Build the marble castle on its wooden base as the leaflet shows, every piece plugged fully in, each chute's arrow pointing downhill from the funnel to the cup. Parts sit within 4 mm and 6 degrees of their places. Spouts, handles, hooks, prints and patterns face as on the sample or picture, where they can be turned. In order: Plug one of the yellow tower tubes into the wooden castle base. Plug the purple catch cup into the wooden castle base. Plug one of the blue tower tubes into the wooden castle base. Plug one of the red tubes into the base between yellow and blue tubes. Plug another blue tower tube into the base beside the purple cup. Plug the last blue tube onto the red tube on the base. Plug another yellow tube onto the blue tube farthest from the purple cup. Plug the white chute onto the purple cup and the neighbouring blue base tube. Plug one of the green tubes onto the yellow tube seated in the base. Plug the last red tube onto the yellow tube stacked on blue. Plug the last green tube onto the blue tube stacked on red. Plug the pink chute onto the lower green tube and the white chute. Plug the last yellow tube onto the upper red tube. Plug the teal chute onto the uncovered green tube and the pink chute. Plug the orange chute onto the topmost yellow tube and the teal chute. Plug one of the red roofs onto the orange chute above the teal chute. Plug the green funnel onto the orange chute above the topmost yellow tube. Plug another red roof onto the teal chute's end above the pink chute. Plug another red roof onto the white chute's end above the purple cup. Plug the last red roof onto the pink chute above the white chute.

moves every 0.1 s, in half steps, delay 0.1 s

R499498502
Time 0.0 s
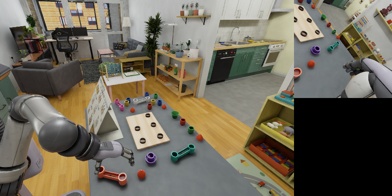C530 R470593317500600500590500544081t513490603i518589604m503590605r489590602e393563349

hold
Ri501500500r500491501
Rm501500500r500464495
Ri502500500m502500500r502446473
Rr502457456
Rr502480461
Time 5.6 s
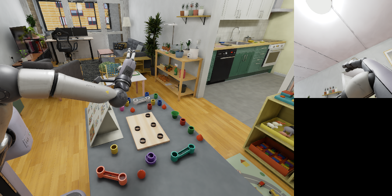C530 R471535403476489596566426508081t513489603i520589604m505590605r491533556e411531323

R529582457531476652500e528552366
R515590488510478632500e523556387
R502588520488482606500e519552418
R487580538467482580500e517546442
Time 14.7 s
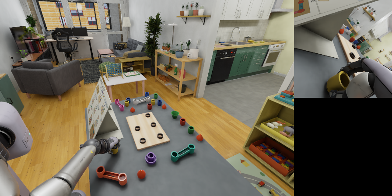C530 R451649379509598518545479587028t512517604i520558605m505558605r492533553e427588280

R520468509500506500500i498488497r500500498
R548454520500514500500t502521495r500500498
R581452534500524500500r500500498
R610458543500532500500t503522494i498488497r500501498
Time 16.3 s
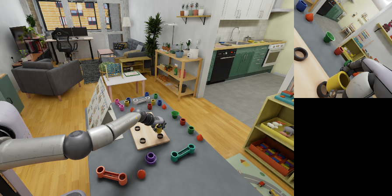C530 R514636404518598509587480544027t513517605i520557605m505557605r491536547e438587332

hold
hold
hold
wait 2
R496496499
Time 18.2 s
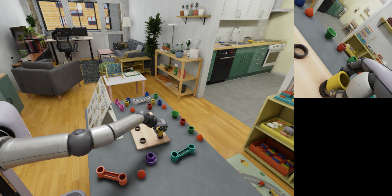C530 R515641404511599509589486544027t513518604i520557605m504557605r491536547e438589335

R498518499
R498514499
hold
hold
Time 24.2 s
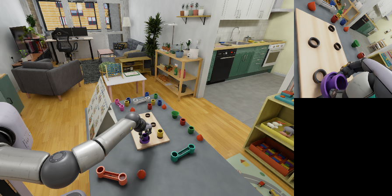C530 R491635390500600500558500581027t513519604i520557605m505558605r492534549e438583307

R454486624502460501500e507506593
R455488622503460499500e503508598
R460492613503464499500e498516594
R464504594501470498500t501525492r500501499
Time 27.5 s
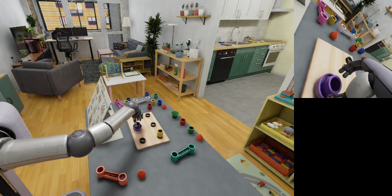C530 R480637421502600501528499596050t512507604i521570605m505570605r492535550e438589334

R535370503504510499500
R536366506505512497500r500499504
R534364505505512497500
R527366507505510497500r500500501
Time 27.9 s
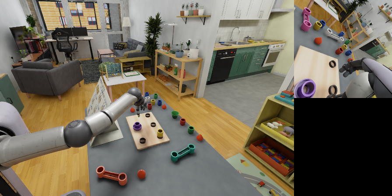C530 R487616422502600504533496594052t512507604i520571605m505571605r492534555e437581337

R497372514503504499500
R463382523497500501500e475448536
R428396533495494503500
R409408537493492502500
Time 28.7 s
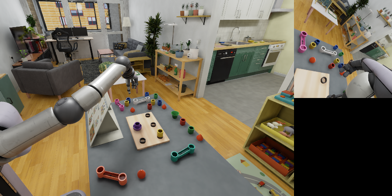C530 R472584429502600501531499595052t512507604i520571605m505571605r492534555e430564346

hold
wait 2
R498498499
B500502499
B499505496
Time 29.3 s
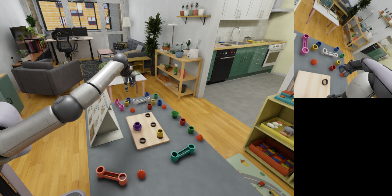C530 R470582430501600500530499595052t512507604i520571605m505571605r492534555e429562346

B498510493
B498514491
B498518488
B497522485
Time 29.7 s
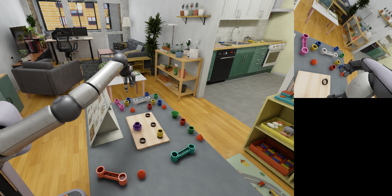C530 R470582430501600500532499595052t512507604i520571605m505571605r492534555e427562347

B496526482
B496529480
B495533477
B495537475
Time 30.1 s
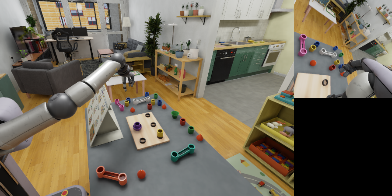C530 R468582432501600500537499593052t512507604i520571605m505571605r492534555e419562353

B495541472
B495544470
B494547468
B493550466
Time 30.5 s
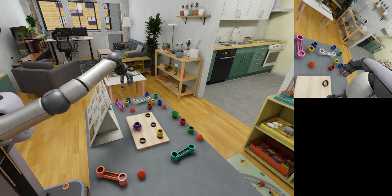C530 R465583436501600500545499589052t512507604i520571605m505571605r492534555e410562361

B493554463
B493557461
B493560459
B493562457
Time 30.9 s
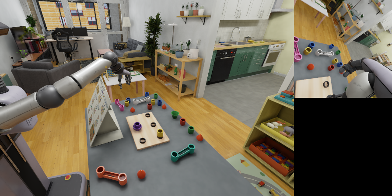C530 R462582440501600500553499585052t512507604i520571605m505571605r492534555e401562369

B492565455
B492567454
B492569453
B492571452
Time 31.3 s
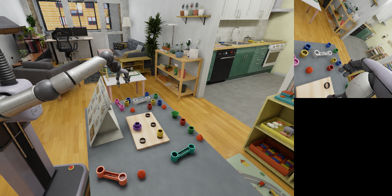C530 R458582446501600500563499578052t512507604i520571605m505571605r492534555e389562384

B492573450
B492575449
B492576448
B491577447
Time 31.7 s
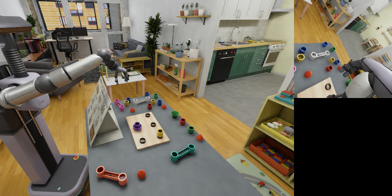C530 R455582454501600500575499566052t512507604i520571605m505571605r492534555e376562406

B491578446
B491579446
B492580446
B492580446
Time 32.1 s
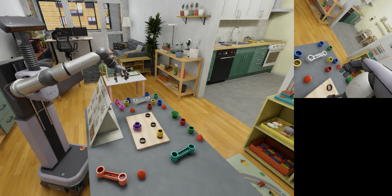C530 R453582461501600500583499556052t512507604i520571605m505571605r492534555e369562422

B492580445
B491580445
B491579446
B491579446
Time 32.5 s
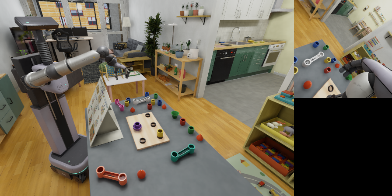C530 R453582470501600499591499542052t512507604i520571605m505571605r492534555e364562444

B492578447
B492578447
B492576448
B491575448
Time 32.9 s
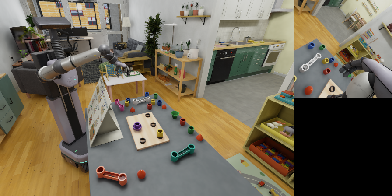C530 R454582479501600499596499528052t512507604i520571605m505571605r492534555e362562467

B491573450
B492572451
B492570452
B492568454
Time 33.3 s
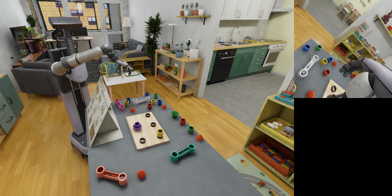C530 R456582487501600499599499513052t512507604i520571605m505571605r492534555e363562488

B492565456
B493562457
B493560458
B493558460
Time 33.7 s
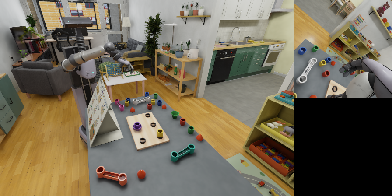C530 R459582493501600499600499500052t512507604i520571605m505571605r492534555e366562507

B494555463
B494551465
B494548467
B494545469
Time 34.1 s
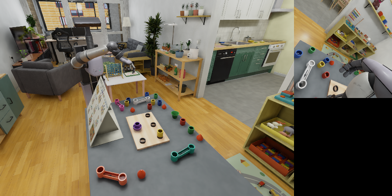C530 R462582499500600499599499489052t512507604i520571605m505571605r492534555e372562522

B494541472
B495537474
B495534477
B496531479
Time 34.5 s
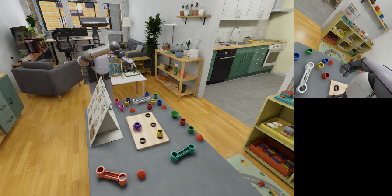C530 R464582503500600499598499480052t512507604i520571605m505571605r492534555e377562535

B496527482
B497522485
B497518487
B498514490
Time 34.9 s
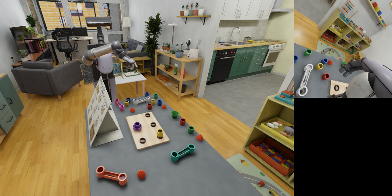C530 R466582505500600499597499476052t512507604i520571605m505571605r492534555e380562540

B498511493
B499506496
hold
hold
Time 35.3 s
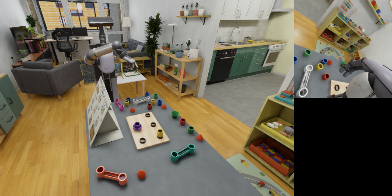C530 R467582506500600499596500474052t512507604i520571605m505571605r492534555e382562543

hold
hold
hold
R518516521500502500500
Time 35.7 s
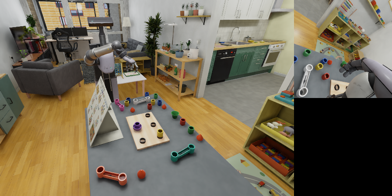C530 R467583505500600499596499474052t512507604i520571605m505571605r492534555e382562543

R536534537500504500500
R558558560500506500500
R573572573500508500500
R582582582500508500500
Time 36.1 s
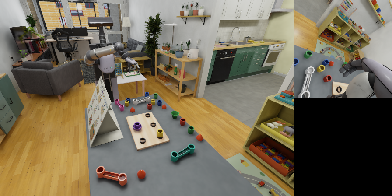C530 R471587510500600499596499472052t512507604i520571605m505571605r492534555e383563543

R583586585502508501500e549528517
R581592580502508501500e554534520
R574600574502508501500e554540522
R563612563500508500500e546544520
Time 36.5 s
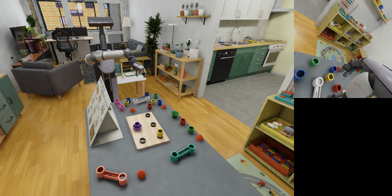C530 R484601523500600500594500467052t512507604i520571605m505571605r492534555e390567546

R552622553
R537630540500504500500
R526632528
R513622517
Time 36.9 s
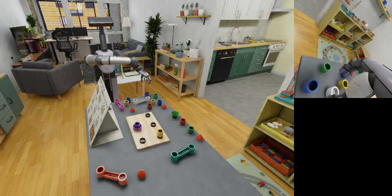C530 R493620532499600500593500464052t512507604i520571605m505571605r492534555e397574549

R506602508e510554501
R501566504e504538499
hold
hold
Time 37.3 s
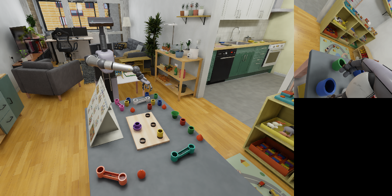C530 R495638534499600500593501463052t512507604i520571605m505571605r492534555e400583550

R499500502
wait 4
R497498501
hold
R498498499
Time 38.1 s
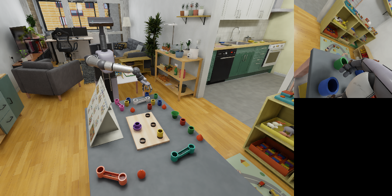C530 R495640534499600500593501463052t512507604i520571605m505571605r492534555e400584550

hold
hold
hold
R501512503t500504500i499495500m500496500
R501526504501500498500t500505500m500495500
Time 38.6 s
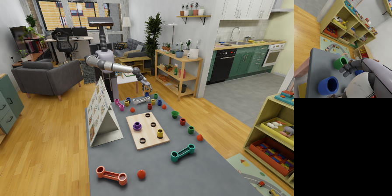C530 R495640534499600500593501463052t512507604i520571605m505571605r492534555e400584550

R501540503t500505500i500495500
R499544502t500505500i500495500m501495500
R499540502t500504500i500495500m501495500
R499530502t500504500i500495500m500495500
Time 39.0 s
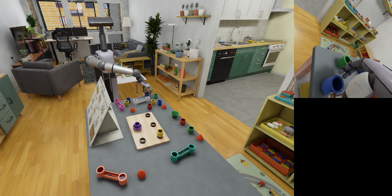C530 R495645534500600501593500463041t512512604i520566605m505566605r492534555e400586550

R499518502t500504500i500495500m500495500
Rt500504500i500495500m500495500
R499502502t500504500i500495500m500495500
Rt500500499i500499500m499500500
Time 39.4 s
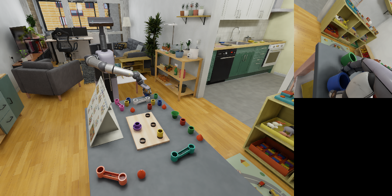C530 R495649534500600500593500463031t513516605i520560605m505560605r492534555e400588550

Rt501510498i499496499m500497499r500500499
Rt502520495i499492498m500493497r500500497
Rt502526493i499488497m500489496
R499494502
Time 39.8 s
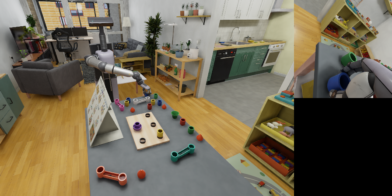C530 R495649534500600500593500463028t513518604i520558605m505559605r492534554e400588550

R499474502t502524492i498487496m499487495r500500498
R501448503r500500498
R501416509r500500498e491458495
R504396518e496450499
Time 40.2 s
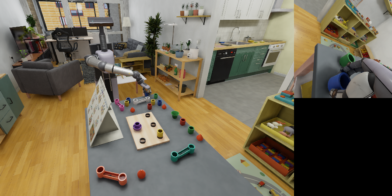C530 R495646534500600500593500463026t513519604i520557605m505559605r492534551e400586550

R510390539r500500498e498444506
R516396558e508444515
R519416568
R517438563r500501498
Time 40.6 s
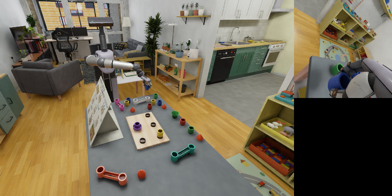C530 R496630539500600500593500463026t513519604i520557605m504559605r492534549e400578551

R511464542
R505482523
hold
Rr500501499
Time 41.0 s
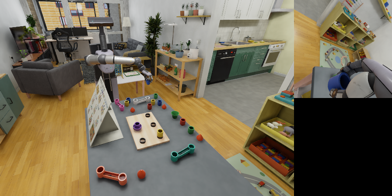C530 R499622547500600500593500463026t513519604i520557605m504559605r492535547e401573553

hold
hold
R473502493
R447504482
R411508470e415482440
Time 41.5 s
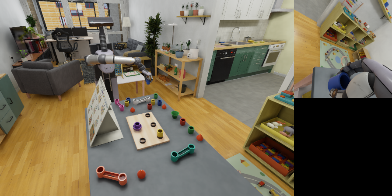C530 R498622547500600500593500464026t513519604i520557605m504559605r492536547e401573553

R390510463
R377514459
R371514457
R370514459t501524492e374490455
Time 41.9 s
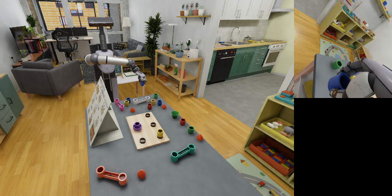C530 R482624541501600500593499463026t513519604i520557605m504559605r492536546e386569543

R370514459e373498464
R370514459e374506472
R370516459e371508482
R370514459e374510491
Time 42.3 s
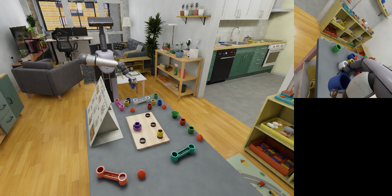C530 R461626533501600500593499463026t512519604i520557605m504559605r492536546e365568536

R376514460e378514499
R389512465499498502500
R410510472
R444506483
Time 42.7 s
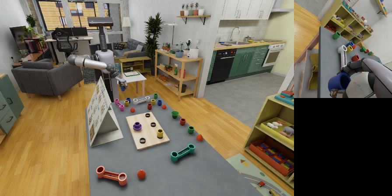C530 R441629525501600500593499464026t512519604i520557605m504559605r492536546e345570534

R473502491
R494500498
hold
hold
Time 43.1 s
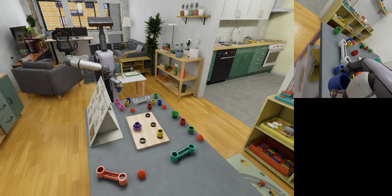C530 R434630523500600500593500464026t512519604i520557605m504559605r492536546e338571535

hold
R501498503
hold
R503498503
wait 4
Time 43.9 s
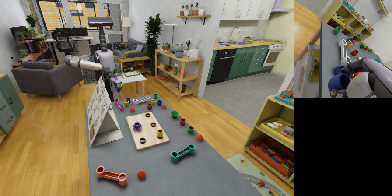C530 R434630523500600500593500464026t512519604i520557605m504559605r492536546e339571535

B501503499
B503508498
B506515497
B509521495
B512527494
